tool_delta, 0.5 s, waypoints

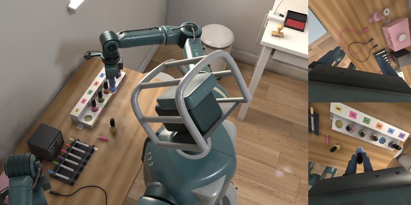R -120 1072 956, -1 100 -1, -17 0 99, 19. L -281 990 415, 1 100 0, -42 0 91, 110. Base. Camera 1234, 4 78 62, 100 -5 0

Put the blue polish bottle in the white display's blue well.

R496569500500500579482 L500500500
